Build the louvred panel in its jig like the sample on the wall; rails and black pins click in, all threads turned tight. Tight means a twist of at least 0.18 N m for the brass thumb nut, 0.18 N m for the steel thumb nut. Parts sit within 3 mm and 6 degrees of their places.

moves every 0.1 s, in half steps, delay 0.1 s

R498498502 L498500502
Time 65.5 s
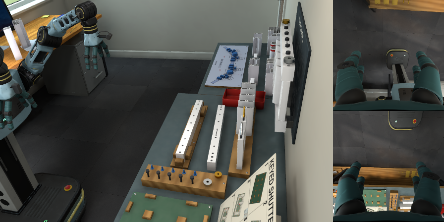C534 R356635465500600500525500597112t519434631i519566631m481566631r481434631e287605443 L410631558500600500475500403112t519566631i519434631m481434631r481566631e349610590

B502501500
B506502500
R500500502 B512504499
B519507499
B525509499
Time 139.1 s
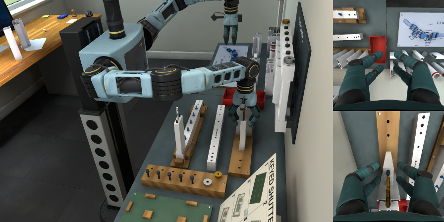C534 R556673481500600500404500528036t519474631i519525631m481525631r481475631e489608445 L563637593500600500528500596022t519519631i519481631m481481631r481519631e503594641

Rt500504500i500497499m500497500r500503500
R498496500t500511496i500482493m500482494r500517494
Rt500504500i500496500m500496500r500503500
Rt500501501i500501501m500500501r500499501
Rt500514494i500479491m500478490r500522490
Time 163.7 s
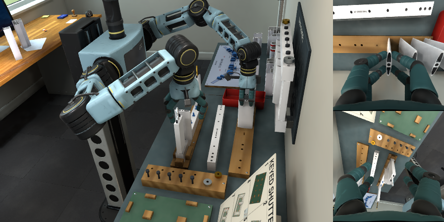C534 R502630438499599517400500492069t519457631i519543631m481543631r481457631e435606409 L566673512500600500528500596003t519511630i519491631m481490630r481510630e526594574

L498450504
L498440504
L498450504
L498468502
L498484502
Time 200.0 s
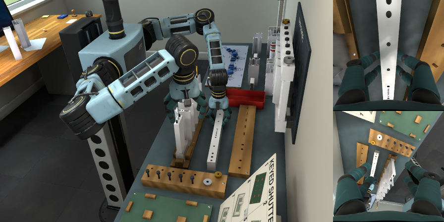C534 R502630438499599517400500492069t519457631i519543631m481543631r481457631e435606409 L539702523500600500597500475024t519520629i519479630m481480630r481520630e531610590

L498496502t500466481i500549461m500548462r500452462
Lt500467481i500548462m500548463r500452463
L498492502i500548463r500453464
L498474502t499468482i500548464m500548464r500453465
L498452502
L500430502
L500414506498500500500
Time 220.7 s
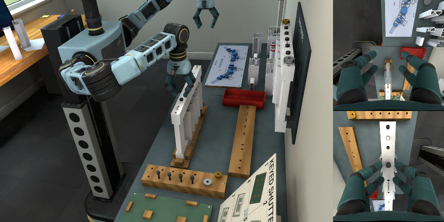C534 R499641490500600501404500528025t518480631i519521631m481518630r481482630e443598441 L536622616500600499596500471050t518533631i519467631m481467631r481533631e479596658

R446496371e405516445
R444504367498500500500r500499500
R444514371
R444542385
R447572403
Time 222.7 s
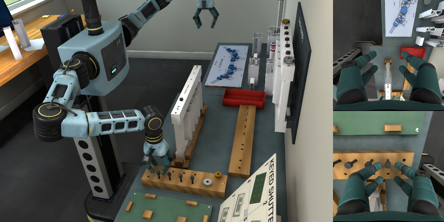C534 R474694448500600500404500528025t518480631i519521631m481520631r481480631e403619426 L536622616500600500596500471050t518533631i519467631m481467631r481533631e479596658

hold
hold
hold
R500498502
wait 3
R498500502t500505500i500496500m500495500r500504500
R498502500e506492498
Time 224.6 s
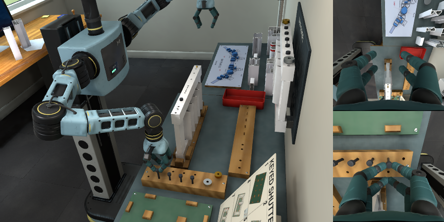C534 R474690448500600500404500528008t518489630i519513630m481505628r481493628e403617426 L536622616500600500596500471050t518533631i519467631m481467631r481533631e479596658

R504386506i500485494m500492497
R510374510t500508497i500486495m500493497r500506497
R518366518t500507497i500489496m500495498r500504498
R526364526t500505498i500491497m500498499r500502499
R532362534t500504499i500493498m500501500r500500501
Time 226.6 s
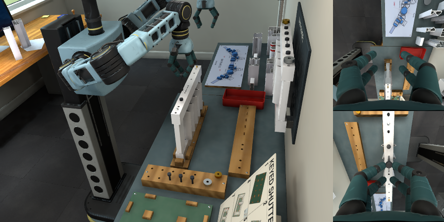C534 R503626503499600499404500528011t518488631i519515631m481510630r481487630e449590450 L536622616500600500596500471050t518533631i519467631m481467631r481533631e479596658

R510522532t500504499i500494498m500496499r500504499
Ri500493498
Rt500503499i500495499m500499500r500501500
R498502500t500502499i500496499m500501500r500499500
Ri500497499
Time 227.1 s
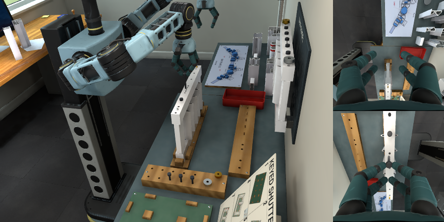C534 R506629509500600500404500528010t518488631i519514631m481507630r481490630e453590456 L536622616500600500596500471050t518533631i519467631m481467631r481533631e479596658

Rm500502501r500498501
Ri500497499r500498501
Rt500501500m500502501
R496500496i500498499
Rr500499500
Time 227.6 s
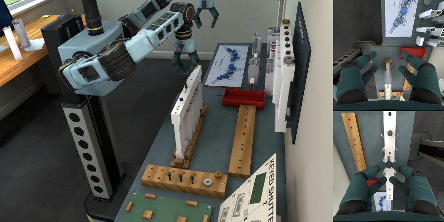C534 R506629510500600500404500528011t518488631i519514631m481509630r481488630e454590456 L536622616500600500596500471050t518533631i519467631m481467631r481533631e479596658

hold
hold
R496500498
R494502496
R492506496m500501500
R492508494
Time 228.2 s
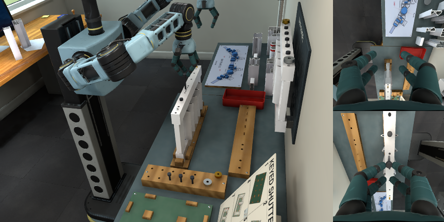C534 R506630509500600500404500528011t518488632i519515631m481510631r481488630e453590455 L536622616500600500596500471050t518533631i519467631m481467631r481533631e479596658

R492510494
R494510494
R494512496
R496512498
R496512498
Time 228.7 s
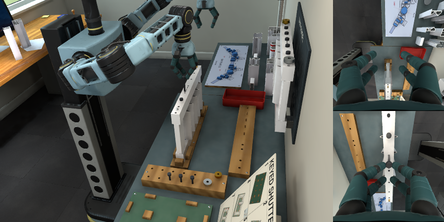C534 R505632508500600500404500528011t518488632i519515631m481511631r481488630e453591454 L536622616500600500596500471050t518533631i519467631m481467631r481533631e479596658

R496512498
R496512498
hold
hold
hold
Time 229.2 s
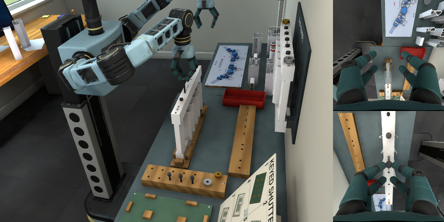C534 R505634508500600500404500528011t518488632i519515631m481511631r481488630e453592453 L536622616500600500596500471050t518533631i519467631m481467631r481533631e479596658

hold
hold
R498514500
R498530500
R498544498
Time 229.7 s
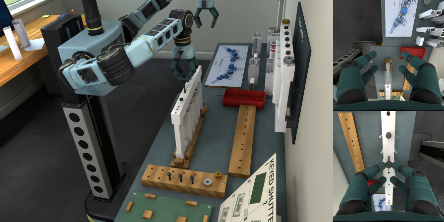C534 R505635508500600500404500528011t518488632i519515631m481511631r481488630e453592453 L536622616500600500596500471050t518533631i519467631m481467631r481533631e479596658

R496548498
R496548498
R496544498
R496530498
hold
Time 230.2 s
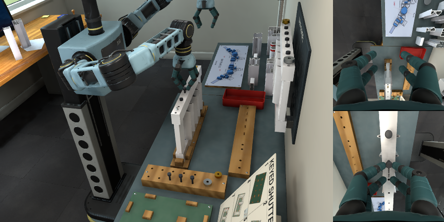C534 R505645508500600500404500528011t518488632i519515631m481511631r481488630e453596452 L536622616500600500596500471050t518533631i519467631m481467631r481533631e479596658

hold
hold
R498500500
hold
Rt500501500i500499500
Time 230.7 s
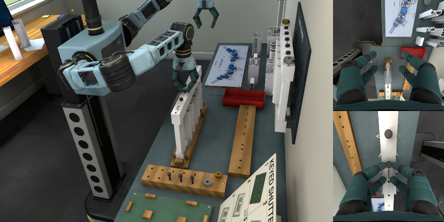C534 R505646508500600500404500528011t518488632i519515631m481511631r481488630e453597451 L536622616500600500596500471050t518533631i519467631m481467631r481533631e479596658

R498498498t500499500i500499500
Rt500498500i500502500m500502500r500498500
R496496498t500496500i500504500m500505500r500495500
R496486494t500492499i500508499m500509500r500493500
R492464488i500505500
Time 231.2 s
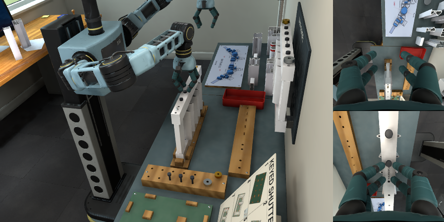C534 R505646508500600500404500528016t518485632i519517631m481513631r481485630e453597451 L536622616500600500596500471050t518533631i519467631m481467631r481533631e479596658

R487456462t500496500i500502500
R475464426t500499500
R466480392r500499500
R458492369r500499501
R456498361e411518429
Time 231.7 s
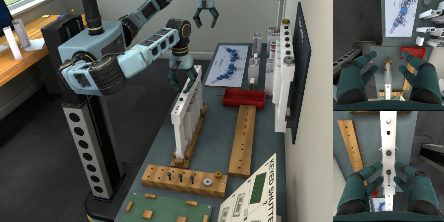C534 R501640496501600500404500528025t518479631i519520631m481520631r481480630e447596446 L536622616500600499596500471050t518533631i519467631m481467631r481533631e479596658

R454500361e405518435
R454502361m500501500
R454506361
R456522367
R460548377
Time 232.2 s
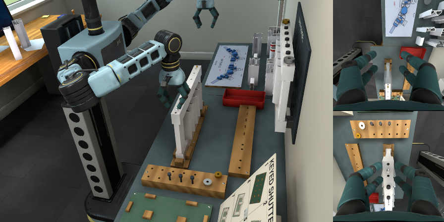C534 R492640469501600501404500528025t518479631i519520631m481521631r481479631e428600432 L536622616500600499596500471050t518533631i519467631m481467631r481533631e479596658

R465580400
R473608424
R479626446
R481634458
R483636464
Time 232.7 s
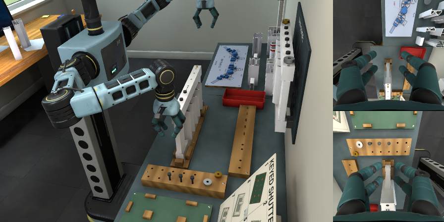C534 R487658451500600501404500528025t518479631i519520631m481521631r481479631e415609427 L536622616500600500596500471050t518533631i519467631m481467631r481533631e479596658

R482636468e482528498
R484628472
R488614480
R492598488
R496580494
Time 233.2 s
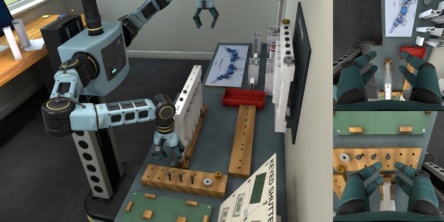C534 R484684445500600500404500528025t518479631i519520631m481521631r481479631e411615426 L536622616500600500596500471050t518533631i519467631m481467631r481533631e479596658

R496558498
R496534500
R498514500
hold
R498500500
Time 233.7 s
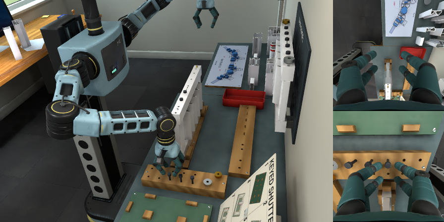C534 R484694445500600500404500528025t518479631i519520631m481521631r481479631e412618426 L536622616500600500596500471050t518533631i519467631m481467631r481533631e479596658

hold
hold
hold
R498498502
R500498502
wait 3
R498502500t500505500i500495500m500496500r500506500
hold
Rt500505500i500495500m500496500r500506499
Rt500505500i500495500m500496500r500504499
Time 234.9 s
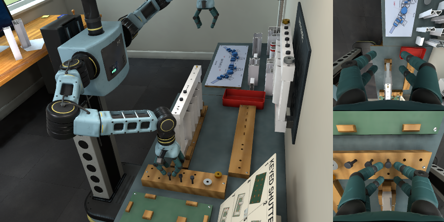C534 R484694445500600500404500528019t518483631i519517631m481519631r481483631e412618426 L536622616500600500596500471050t518533631i519467631m481467631r481533631e479596658

Rm500496500r500503500
Rt500501500i500499500m500498500r500501500
Rt500505498i500491497m500493498r500508497
R498496500t500510495i500483492m500486494r500516493
R498478500t500513494i500479490m500482492r500519491
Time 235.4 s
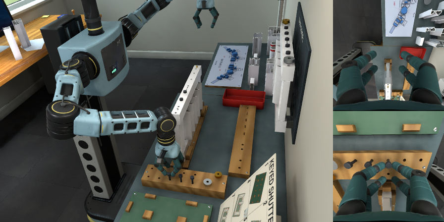C534 R484694445500600500404500528011t518487631i519514631m481514630r481488631e412618426 L536622616500600500596500471050t518533631i519467631m481467631r481533631e479596658

R498456502i500481491m500487494r500513494
R498426502
R500404502
R502386506
R504372512t500511496i500482492m500490496
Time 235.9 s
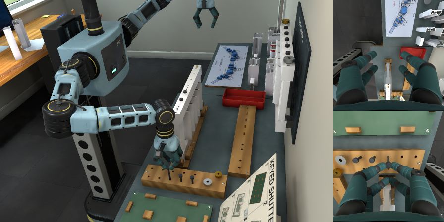C534 R484685445500600500404500528008t518488630i519512631m481507628r481496628e411616426 L536622616500600500596500471050t518533631i519467631m481467631r481533631e479596658

R508364524m500491496r500509496e516462504
R510360534i500483492
R511358540t500510496i500484493m500492496r500508496
R513358544t500509497i500485494m500493497r500507497
R513358544t500508497i500487494m500495497r500505497
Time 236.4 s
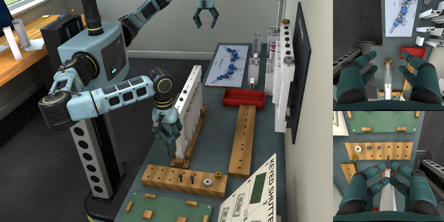C534 R486658449501600500404501528008t518488630i519512631m481507628r481496628e413609427 L536622616500600500596500471050t518533631i519467631m481467631r481533631e479596658

R515360548t500507497i500488495m500496498r500504498
R519372564t500507498i500489496m500497499r500503499
R525390584t500506498m500497499r500502499
R532424608r500503499e577444543
R538454627i500490496m500498499r500502499
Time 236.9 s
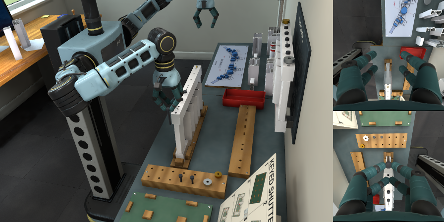C534 R490632460500600500404500528009t518488631i519513631m481508629r481495628e423600431 L536622616500600500596500471050t518533631i519467631m481467631r481533631e479596658

R540480637t500505499i500492497m500499500r500501500
R540492641t500504498i500493497m500500499r500499500
R540498643m500501500
R540500643t500503499i500495499m500502501r500498501
R542502643t500504499i500493498m500499500r500501500
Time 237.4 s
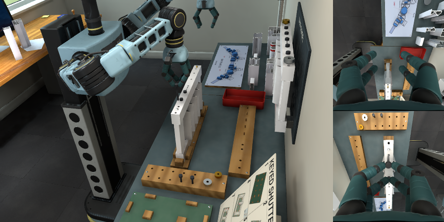C534 R498626487500600499404500528009t518487631i519513631m481509629r481494629e440592442 L536622616500600500596500471050t518533631i519467631m481467631r481533631e479596658

R542502643t500508497i500488495m500494498r500505498
R540502637t500509497i500486494m500492497r500507497
R536504625t500507497i500488495m500496498r500504498
R527514596t500505498i500491496m500499499r500502499
R517524564t500504499i500493497m500501500r500499500
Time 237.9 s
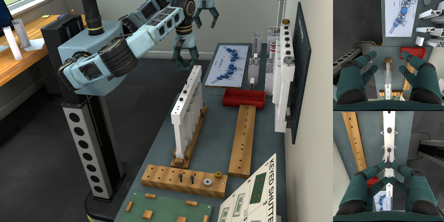C534 R507626514499600499404500528009t518488631i519512631m481507629r481495628e456588460 L536622616500600500596500471050t518533631i519467631m481467631r481533631e479596658

R508522534t500503499i500494498m500501501
Rt500504498i500493497m500499500
Rt500505498r500501500
hold
Rt500507498i500489496m500496498r500504498
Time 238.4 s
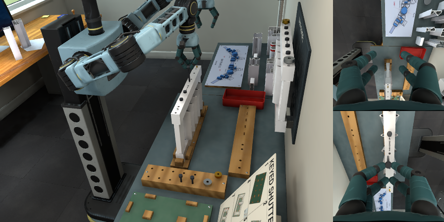C534 R510629523500600500404500528009t518487631i519513631m481509629r481494629e460589466 L536622616500600500596500471050t518533631i519467631m481467631r481533631e479596658

Ri500488495m500495497r500505497
R496502498t500508498m500495498r500505498
R494504496t500507498i500489496m500497499r500504499
R492508494502500502500i500490496m500498499r500502499
R492510494t500505498i500492497m500499500r500501500
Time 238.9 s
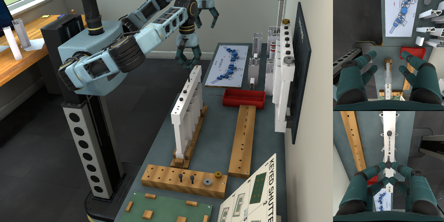C534 R510630523500600500404500528009t518488631i519513631m481508628r481495628e460589466 L536622616500600500596500471050t518533631i519467631m481467631r481533631e479596658

R492510494t500503499i500494498m500501501r500499501
R492510494i500495498m500502501r500498501
R492512494t500502499i500496499m500503501r500497501
R494512496r500497501
R496512498t500502499i500497499m500503501r500497501
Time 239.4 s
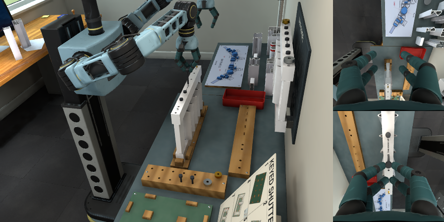C534 R509632522499600501404499528010t518487631i519513631m481510630r481493629e459590464 L536622616500600500596500471050t518533631i519467631m481467631r481533631e479596658

R498512498
R498512500i500495498m500501500r500500499
Rt500504499i500493498m500498499r500502499
Ri500492497m500496498r500503498
Rt500506498i500490496m500495498r500505498
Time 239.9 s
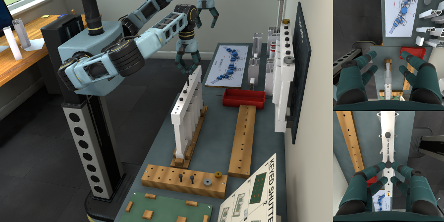C534 R508634522499600501404499528010t518487631i519513631m481512630r481491629e460591464 L536622616500600500596500471050t518533631i519467631m481467631r481533631e479596658

R496498498i500491497r500504499
Rt500505498i500492497m500499500r500502500
R496500498t500504499i500494498m500501501r500499501
R498514498t500503499i500495498r500498501e500500500
R498530498i500496499m500502501r500497501
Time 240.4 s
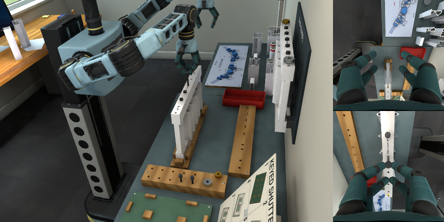C534 R508634522499600501404499528009t518487631i519513631m481509629r481494629e459591464 L536622616500600500596500471050t518533631i519467631m481467631r481533631e479596658

R498542498t500502499m500502501
R498546498i500497499m500503501r500497501
R496546498
R496542498
R496530498t500503499i500495498m500499499r500501499
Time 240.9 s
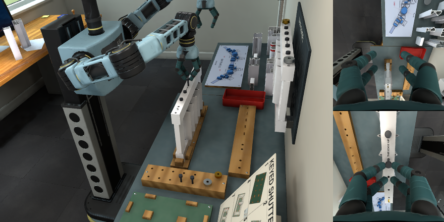C534 R509642522499600501404499528010t518487631i519513631m481512630r481491630e460594463 L536622616500600500596500471050t518533631i519467631m481467631r481533631e479596658

Rt500504499i500493498m500497499r500503499
Rt500505498i500492497m500496498r500504498
Rt500506498i500491496m500496498r500504498
Rt500505498i500492497m500498499r500502499
Ri500493497
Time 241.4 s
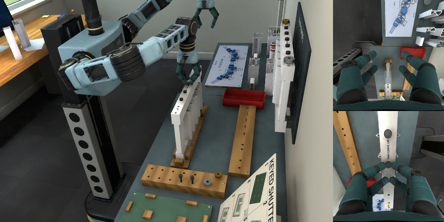C534 R508646522499600501404499528009t518487631i519513631m481509629r481494629e460595462 L536622616500600500596500471050t518533631i519467631m481467631r481533631e479596658

Ri500492497m500499500r500501500
hold
R496500498t500506498i500491496m500498499r500502499
Rt500505498
Ri500491497r500501500
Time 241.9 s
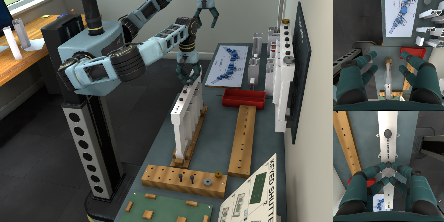C534 R508646522499600501404499528009t518487631i519513631m481509629r481494628e460595462 L536622616500600500596500471050t518533631i519467631m481467631r481533631e479596658

Ri500492497m500499500r500501500
Rt500506498i500490496m500498499r500502499
Rm500497499r500503499
hold
Rt500503499i500495498m500499500r500501500
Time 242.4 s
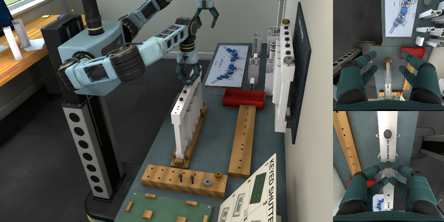C534 R508646522499600501404499528009t518488631i519513631m481508628r481495628e460595462 L536622616500600500596500471050t518533631i519467631m481467631r481533631e479596658

R498496498t500500499i500501500m500501500r500499500
Rt500498500i500502500m500503500r500497500
Rt500496500i500504500m500505500r500495500
R496486494t500493500i500507500m500507501r500490501
R492466486t500494500i500506500m500508502r500490502
R487456460i500504500m500507502r500491502
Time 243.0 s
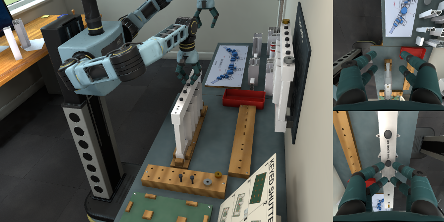C534 R508645522499600501404499528017t518483631i519517631m481513629r481490629e460595462 L536622616500600500596500471050t518533631i519467631m481467631r481533631e479596658

R477464422r500494501
R470480386m500503501r500496501
R464492365
R462498357
R462500355m500501500
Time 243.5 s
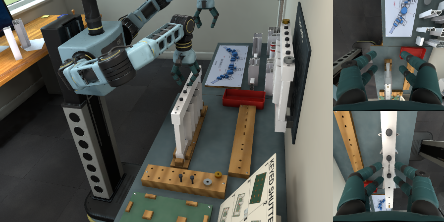C534 R504640506500600501404499528025t518479631i519521631m481519631r481480631e452594451 L536622616500600499596500471050t518533631i519467631m481467631r481533631e479596658

R462502355498500500500
R462502355e413518435
R460502355
R462504353
R464520359498500500500
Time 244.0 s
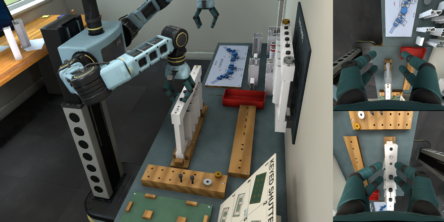C534 R497640478500600501404500528025t518479631i519521631m481520631r481480631e434598436 L536622616500600499596500471050t518533631i519467631m481467631r481533631e479596658

R470544370
R480576390
R491606414
R499626436
R503636450
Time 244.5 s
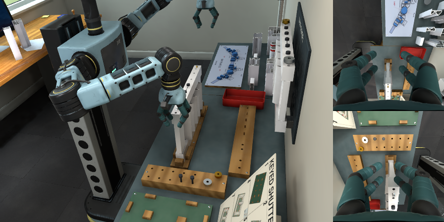C534 R492650453500600501404500528025t518479631i519521631m481520631r481480631e420606429 L536622616500600500596500471050t518533631i519467631m481467631r481533631e479596658

R505640456e496536496
R505640458e500530498
R505632464498500498500
R502618474
R502602484
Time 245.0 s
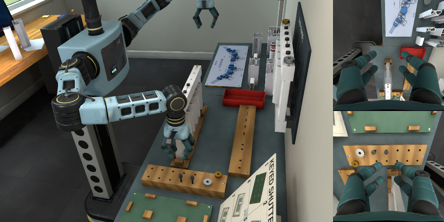C534 R494677444499600501404499528025t518479631i519521631m481520631r481480631e419613428 L536622616500600500596500471050t518533631i519467631m481467631r481533631e479596658

R500584492
R498562496
hold
R498516500
hold
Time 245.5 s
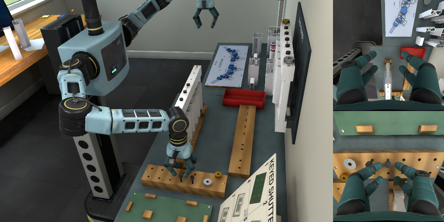C534 R494693441500600500404500528025t518479631i519521631m481520631r481480631e421618428 L536622616500600500596500471050t518533631i519467631m481467631r481533631e479596658

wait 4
R498498502
R500498502
hold
hold
hold
R498500502t500504500i500495500m500495500r500505500
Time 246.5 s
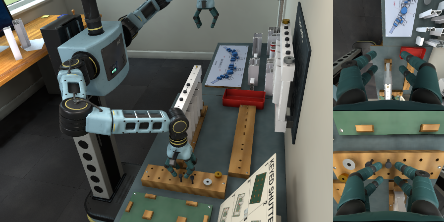C534 R494694442500600500404500528025t518479631i519521631m481520631r481480631e422618428 L536622616500600500596500471050t518533631i519467631m481467631r481533631e479596658

R498502502
Rt500504500i500495500m500495500r500505500
Rt500504500i500495500m500495500r500505500
Rt500504500
Rt500502500i500496499m500497499r500504499
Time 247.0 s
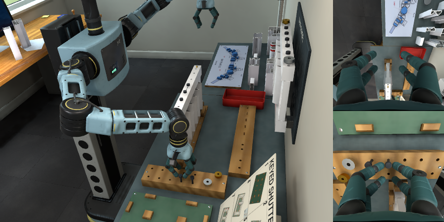C534 R494694442500600500404500528014t518485631i519515631m481514631r481486631e422618428 L536622616500600500596500471050t518533631i519467631m481467631r481533631e479596658

R498498500t500506498i500489496m500489496r500511496
R498494500t500511495i500482492m500482492r500518492
R498476500t500510496i500485494m500486494r500513494
R498454500r500509496
R498426500
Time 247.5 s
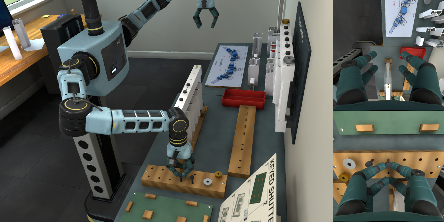C534 R494693442500600500404500528008t518487630i519512630m481506628r481494628e421618428 L536622616500600500596500471050t518533631i519467631m481467631r481533631e479596658

R498402502
R498382508i500485494
R496370516t500510496i500484493m500490495r500511495
R496362528t500511496i500483492m500489494r500512494e500462502
R491360538t500510496m500489495r500511495e508454506
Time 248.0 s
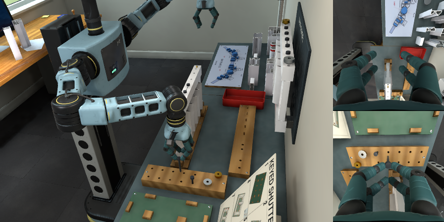C534 R494672443501600500404501528008t518487630i519512631m481506628r481495629e419613428 L536622616500600500596500471050t518533631i519467631m481467631r481533631e479596658

R491358546i500484493m500490495r500510495
R491358550i500485493r500509495
R491358552t500509497i500486494m500491496r500509496
R493360556t500508497m500492496r500508496
R499374572
